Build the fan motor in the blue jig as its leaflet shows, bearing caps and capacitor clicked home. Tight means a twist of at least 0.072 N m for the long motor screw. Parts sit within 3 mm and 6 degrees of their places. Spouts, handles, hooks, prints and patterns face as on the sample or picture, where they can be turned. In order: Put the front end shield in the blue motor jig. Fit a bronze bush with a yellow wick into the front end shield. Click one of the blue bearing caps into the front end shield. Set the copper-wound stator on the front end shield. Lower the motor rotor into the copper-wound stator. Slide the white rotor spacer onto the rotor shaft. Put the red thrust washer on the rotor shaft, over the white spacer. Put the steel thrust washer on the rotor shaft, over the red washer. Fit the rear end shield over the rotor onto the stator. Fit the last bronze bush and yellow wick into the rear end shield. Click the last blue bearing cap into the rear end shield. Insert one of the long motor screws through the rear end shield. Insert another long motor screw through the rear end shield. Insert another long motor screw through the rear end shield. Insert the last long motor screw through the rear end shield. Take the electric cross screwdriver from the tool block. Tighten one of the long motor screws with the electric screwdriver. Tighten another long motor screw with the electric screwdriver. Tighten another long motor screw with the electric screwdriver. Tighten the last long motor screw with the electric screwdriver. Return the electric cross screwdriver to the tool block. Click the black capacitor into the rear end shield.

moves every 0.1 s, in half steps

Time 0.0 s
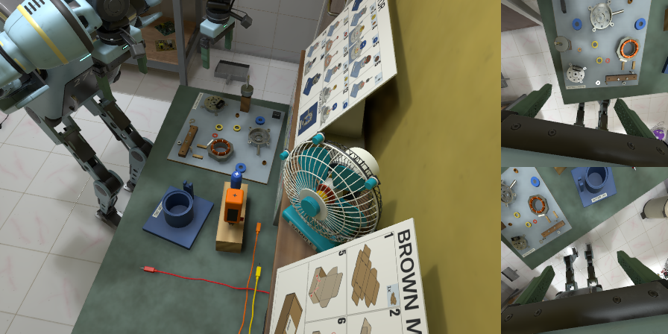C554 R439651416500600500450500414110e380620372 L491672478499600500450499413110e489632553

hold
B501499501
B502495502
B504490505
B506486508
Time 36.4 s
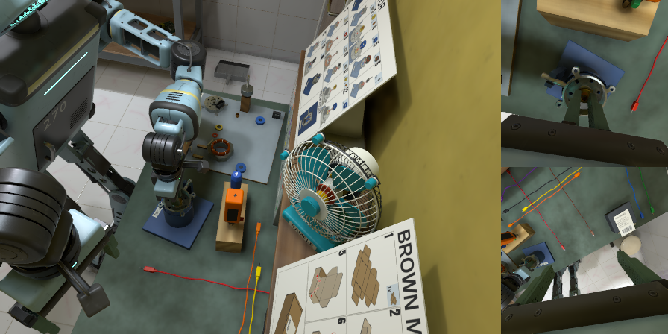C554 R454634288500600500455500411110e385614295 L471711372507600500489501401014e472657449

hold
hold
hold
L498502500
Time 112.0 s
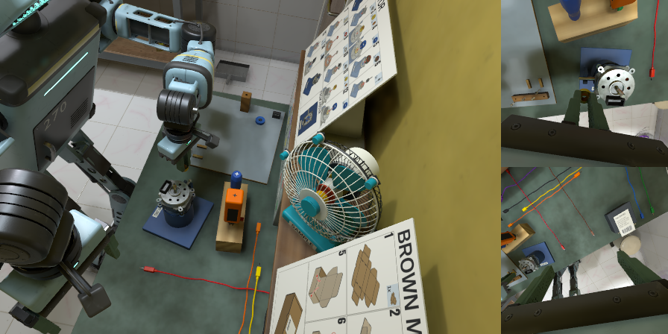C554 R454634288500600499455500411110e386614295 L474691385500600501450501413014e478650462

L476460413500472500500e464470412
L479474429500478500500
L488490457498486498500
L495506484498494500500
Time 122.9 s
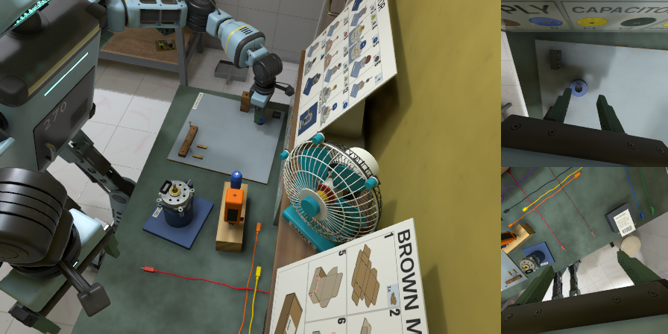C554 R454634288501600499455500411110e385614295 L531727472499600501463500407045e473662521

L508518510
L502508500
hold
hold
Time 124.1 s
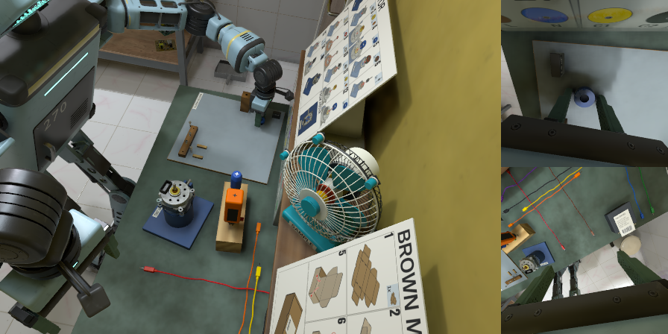C554 R454634288500600500455500411110e386614295 L531734474499600501463501407037e473665521

hold
hold
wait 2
L496482492500500500490e500486502
L487464479e502478502
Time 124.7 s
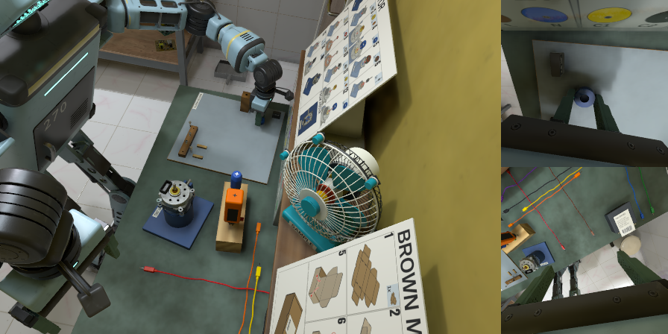C554 R454634288500600499455500411110e385614295 L531732473499600501463501407034e473664521

L472450453e504478496
L455450428e509484484
L448452411500500500500e513484475
L444458407
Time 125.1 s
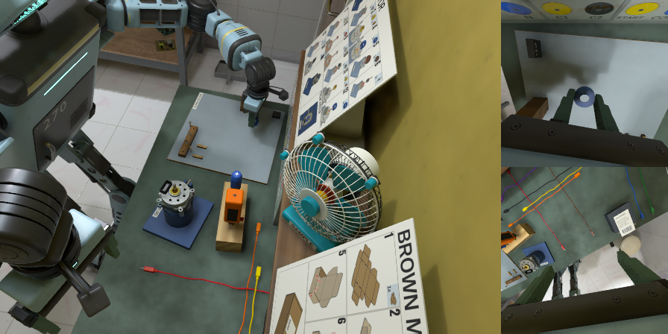C554 R454634288500600499455500411110e385614295 L523722459500600501463501407034e475660518

L440460407
L440458405
L442460407
L442462405e517482437
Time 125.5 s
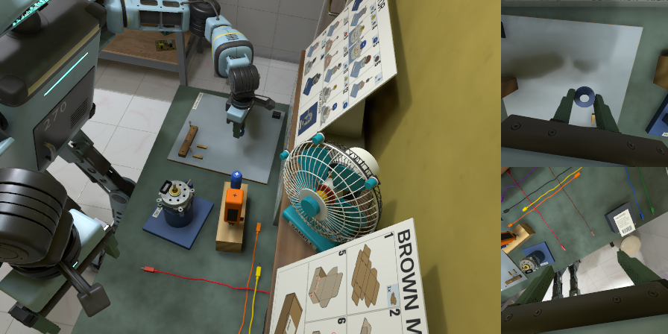C554 R454634288500600499455500411110e385614295 L512714440500600501463501407034e479658507

L442462407
L442462407
L442462407
L444460405
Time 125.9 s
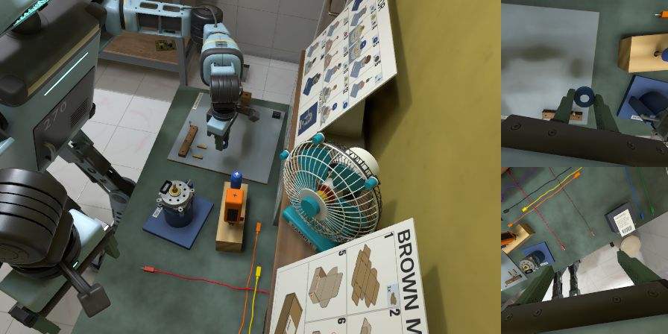C554 R454634288500600499455500411110e385614295 L498704417500600501463501407034e481655491

L442460405e500476414
L442462407e494474414
L442462407e488476411
L442460407e480476409
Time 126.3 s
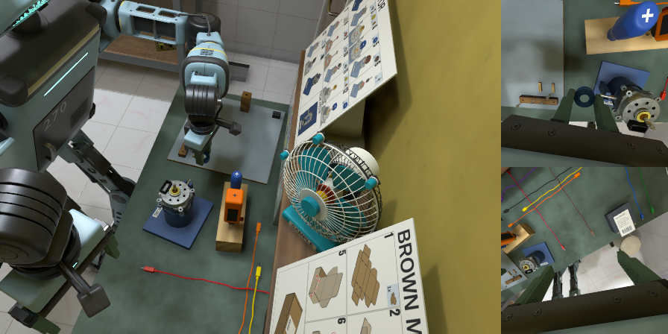C554 R454634288500600499455500411110e385614295 L486696396500600501463501407034e480649471

L442462407e474476407
L444464407e468476408
L452476422e468484420
L461480436e469486438
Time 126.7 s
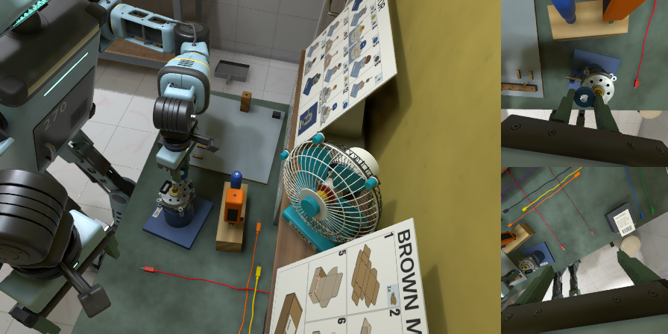C554 R454634288500600499455500411110e385614295 L474688376500600502463501407034e474645452

L478496463
L491508486
hold
L502502500
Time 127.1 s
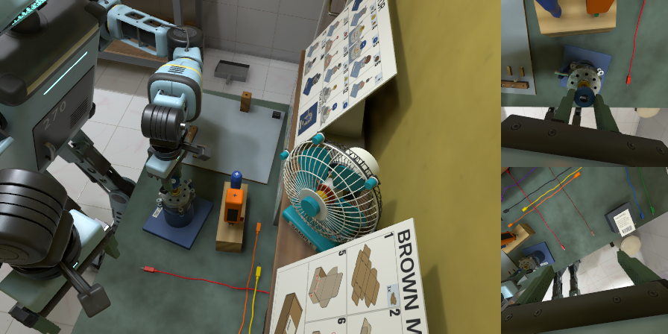C554 R454634288500600500455500411110e385614295 L471688371500600501463501407034e471644447

hold
hold
L500504502
L500510502500500502500
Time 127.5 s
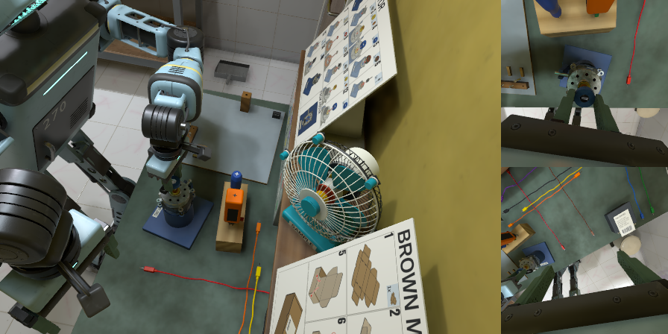C554 R454634288500600500455500411110e385614295 L471689372500600501463501407034e471645447

L502522502502500508500
L502530500505500514500
L500536498507500516500
L500532498507500514500
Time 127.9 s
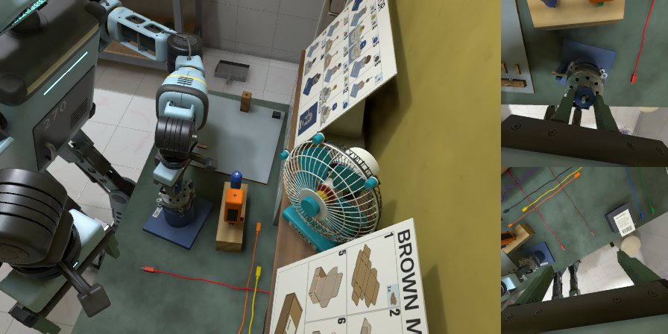C554 R454634288500600499455500411110e385614295 L471696372489599505463501407034e471649446

L500522500
L500510500502500504500
L500504502
L496502502500500500500
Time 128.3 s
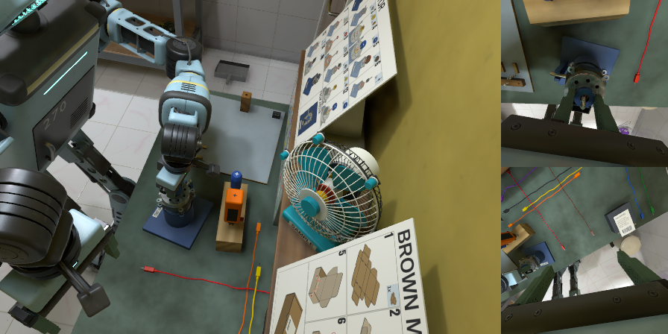C554 R454634288500600499455500411110e385614295 L471698372486599506463501407034e470651444

L496502502
hold
L500502500496500494500
L500504500495500486500
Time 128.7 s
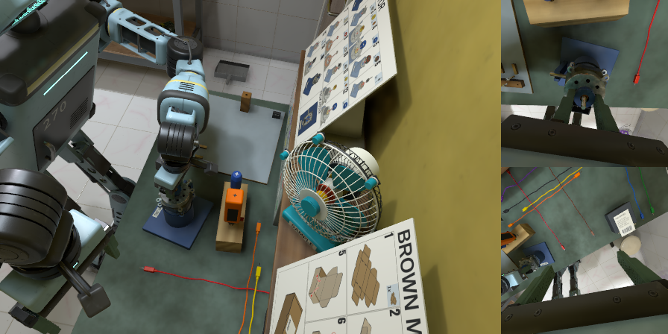C554 R454634288500600500455500411110e385614295 L471698372490599505463501407034e470651445

L500502500493500484500
L500502500493500484500
hold
L502502500
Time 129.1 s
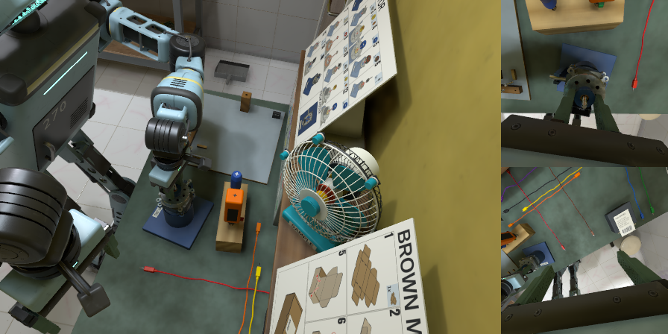C554 R454634288500600500455500411110e385614295 L471699372500600501463501407034e472651448

L502502498500500500500
hold
hold
hold
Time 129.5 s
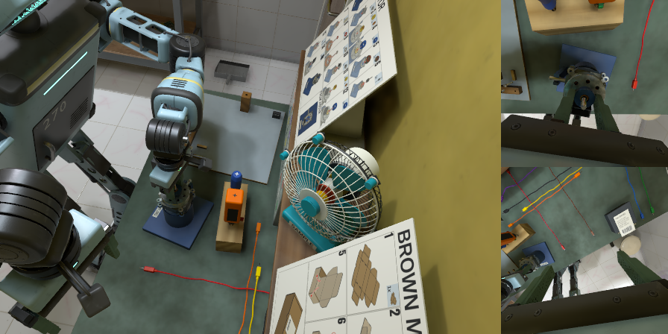C554 R454634288500600500455500411110e385614295 L471699372500600501463501407034e472651448

L498510500
L498520500
L500526500e502506502
L500532500
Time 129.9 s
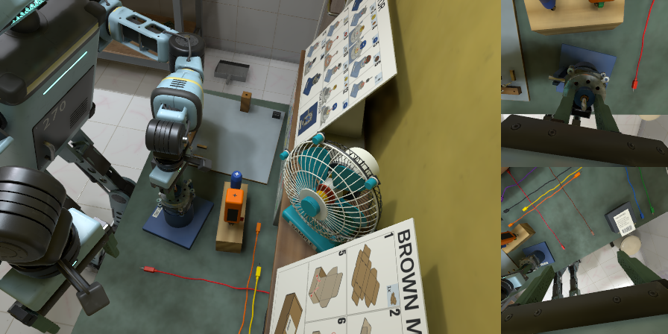C554 R454634289500600499455500411110e385614295 L471700372500600501463501407034e472651448

L500534500
hold
hold
L500526500
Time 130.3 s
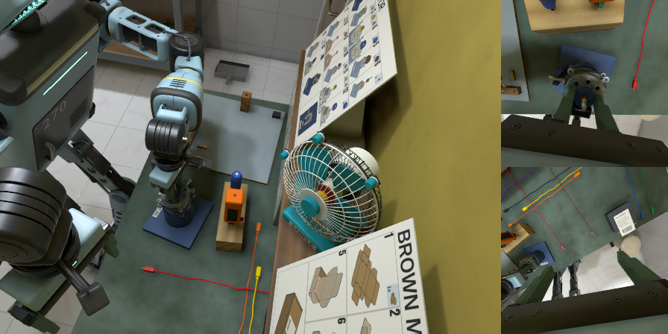C554 R454634289500600499455500411110e386614295 L471700372500600501463501407034e472650448

L500518500
L502510500
L502502500500498500510
L502502500500498500508
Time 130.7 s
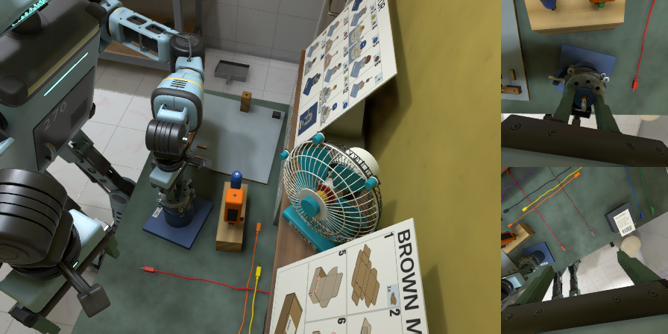C554 R454634288500600500455500411110e386614295 L471700372500600501464501407042e472650448

hold
L500500502
hold
hold
hold
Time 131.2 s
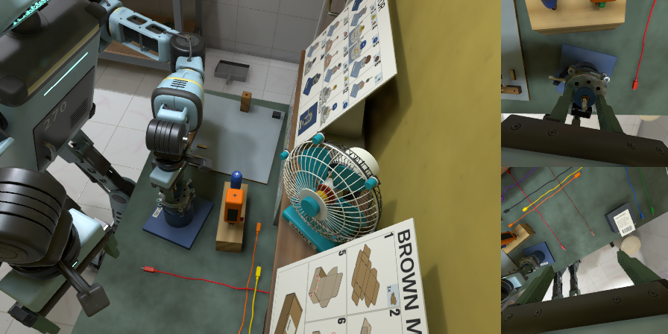C554 R454633288501600499455500411110e385614295 L471700372500600501464501407042e472651448

L500480500
L502456504
L501432516
L502424536
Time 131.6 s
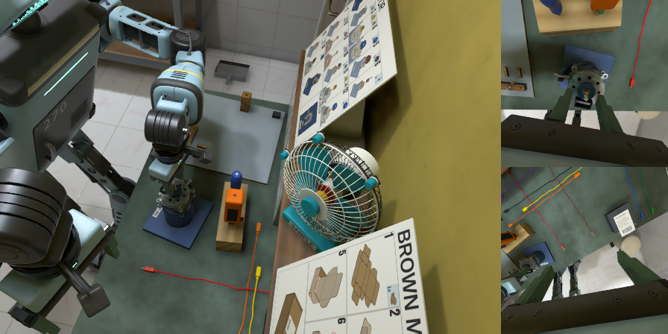C554 R454634288500600500455500411110e385614295 L471691373500600501464501407042e473646449

L505458566e527478563
L506506592500500500500
L507544598
L508564594500500500495
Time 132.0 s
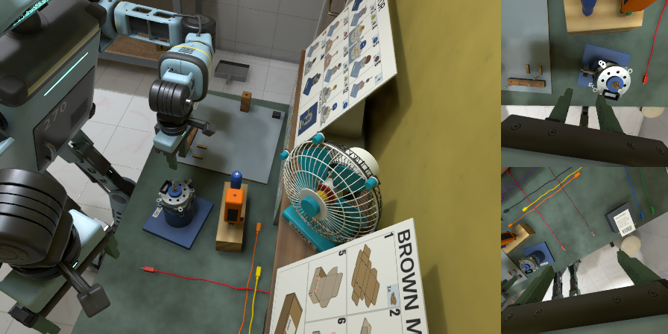C554 R454634288500600500455500411110e385614295 L472689391500600500464501407042e479646466

L506572590
L506572588502500502496
L506572588e504536590
L506572588500500500496
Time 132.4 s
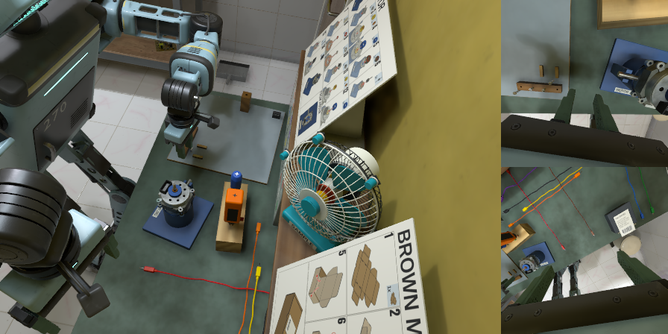C554 R454634288501600500455500411110e385614295 L473705410500600501464501407033e481656486

L506572586
L504570582500500500496
L505560568
L504550550500500500494
